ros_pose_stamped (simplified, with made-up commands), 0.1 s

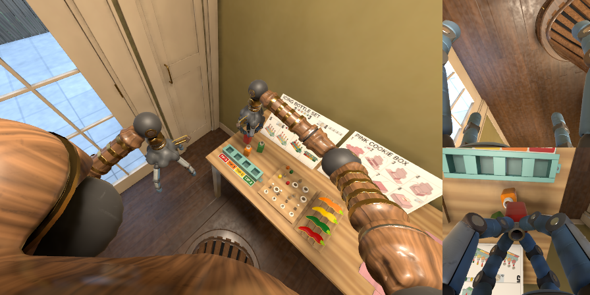R 716 42 214, 0 -1 -100, 95 30 0, 18, tips 0 -18 179, 20 0 178, 0 19 179, -19 0 178. L 365 341 268, -1 0 -100, 0 -100 0, 195, tips 0 110 179, 110 0 179, 0 -110 179, -110 0 179. Base. Camera 105 24 935, 53 16 -83, 29 -96 0
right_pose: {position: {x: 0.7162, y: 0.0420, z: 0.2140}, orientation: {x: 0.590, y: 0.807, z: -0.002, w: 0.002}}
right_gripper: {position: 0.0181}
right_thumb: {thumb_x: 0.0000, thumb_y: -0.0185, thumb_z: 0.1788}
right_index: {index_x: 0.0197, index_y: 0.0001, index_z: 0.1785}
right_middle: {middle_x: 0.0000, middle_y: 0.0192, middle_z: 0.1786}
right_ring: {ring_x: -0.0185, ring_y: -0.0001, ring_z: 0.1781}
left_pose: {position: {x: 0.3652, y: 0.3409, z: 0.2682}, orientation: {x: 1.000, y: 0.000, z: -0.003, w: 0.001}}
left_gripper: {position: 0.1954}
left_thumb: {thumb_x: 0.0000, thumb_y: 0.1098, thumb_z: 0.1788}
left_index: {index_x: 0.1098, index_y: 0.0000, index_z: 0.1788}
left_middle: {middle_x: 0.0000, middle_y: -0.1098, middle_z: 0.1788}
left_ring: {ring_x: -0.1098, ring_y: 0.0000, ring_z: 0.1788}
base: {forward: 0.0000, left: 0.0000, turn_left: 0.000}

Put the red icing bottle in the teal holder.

right_pose: {position: {x: 0.6991, y: 0.0828, z: 0.1911}, orientation: {x: 0.601, y: 0.799, z: 0.000, w: -0.001}}
right_gripper: {position: 0.0031}
right_thumb: {thumb_x: 0.0000, thumb_y: -0.0037, thumb_z: 0.1706}
right_index: {index_x: -0.0022, index_y: -0.0008, index_z: 0.1656}
right_middle: {middle_x: 0.0009, middle_y: -0.0026, middle_z: 0.1657}
right_ring: {ring_x: 0.0013, ring_y: -0.0002, ring_z: 0.1662}
left_pose: {position: {x: 0.3651, y: 0.3406, z: 0.2680}, orientation: {x: 1.000, y: 0.000, z: -0.002, w: 0.001}}
base: {forward: -0.0002, left: 0.0000, turn_left: 0.000}
